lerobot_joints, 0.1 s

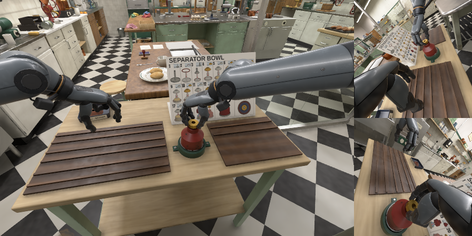R joints 123 62 -116 115 122 -27 -3, 546 -29 132, -1 1 -100, 48 88 0, 28, tips 16 26 123, 26 69 124, 6 72 124, -14 66 121. L joints 65 109 -54 131 115 -49 -7, 490 251 172, 1 -1 -100, -70 71 -2, 58, tips 17 -9 124, 27 -84 125, 6 -84 125, -13 -40 66. Torso joints 579. Base. Head 3 40. Camera 134 4 494, 77 5 -64, 6 -100 0
{"right_j1.pos": 123.2, "right_j2.pos": 61.9, "right_j3.pos": -116.2, "right_j4.pos": 114.9, "right_j5.pos": 121.8, "right_j6.pos": -27.1, "right_j7.pos": -3.0, "right_grip.pos": 29, "right_thumb_x.pos": 16.1, "right_thumb_y.pos": 25.9, "right_thumb_z.pos": 122.9, "right_index_x.pos": 25.5, "right_index_y.pos": 68.9, "right_index_z.pos": 124.5, "right_middle_x.pos": 5.6, "right_middle_y.pos": 72.0, "right_middle_z.pos": 124.4, "right_ring_x.pos": -14.2, "right_ring_y.pos": 65.5, "right_ring_z.pos": 121.0, "left_j1.pos": 65.2, "left_j2.pos": 108.7, "left_j3.pos": -54.2, "left_j4.pos": 130.7, "left_j5.pos": 115.3, "left_j6.pos": -49.0, "left_j7.pos": -6.8, "left_grip.pos": 61, "left_thumb_x.pos": 16.7, "left_thumb_y.pos": -9.1, "left_thumb_z.pos": 123.8, "left_index_x.pos": 26.9, "left_index_y.pos": -84.0, "left_index_z.pos": 125.0, "left_middle_x.pos": 5.6, "left_middle_y.pos": -84.1, "left_middle_z.pos": 124.5, "left_ring_x.pos": -13.1, "left_ring_y.pos": -39.9, "left_ring_z.pos": 66.2, "t1.pos": 578.8, "forward.pos": 0.0, "left.pos": 0.0, "turn_left.pos": 0.0, "pan.pos": 3.3, "tilt.pos": 39.7}

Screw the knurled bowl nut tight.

{"right_j1.pos": 140.8, "right_j2.pos": 50.4, "right_j3.pos": -136.6, "right_j4.pos": 119.5, "right_j5.pos": 113.6, "right_j6.pos": -11.9, "right_j7.pos": 26.7, "right_grip.pos": 14, "right_thumb_x.pos": 22.2, "right_thumb_y.pos": 62.8, "right_thumb_z.pos": 106.9, "right_index_x.pos": 23.6, "right_index_y.pos": 46.9, "right_index_z.pos": 117.1, "right_middle_x.pos": 5.6, "right_middle_y.pos": 58.1, "right_middle_z.pos": 119.7, "right_ring_x.pos": -14.5, "right_ring_y.pos": 65.9, "right_ring_z.pos": 121.1, "left_j1.pos": 65.0, "left_j2.pos": 108.8, "left_j3.pos": -54.3, "left_j4.pos": 130.6, "left_j5.pos": 115.4, "left_j6.pos": -48.8, "left_j7.pos": -7.2, "left_grip.pos": 61, "left_thumb_x.pos": 16.8, "left_thumb_y.pos": -8.8, "left_thumb_z.pos": 123.6, "left_index_x.pos": 27.3, "left_index_y.pos": -84.5, "left_index_z.pos": 125.0, "left_middle_x.pos": 5.6, "left_middle_y.pos": -84.6, "left_middle_z.pos": 124.5, "left_ring_x.pos": -13.2, "left_ring_y.pos": -40.2, "left_ring_z.pos": 65.9, "t1.pos": 579.5, "forward.pos": 0.0, "left.pos": 0.1, "turn_left.pos": 0.0, "pan.pos": 3.2, "tilt.pos": 39.7}
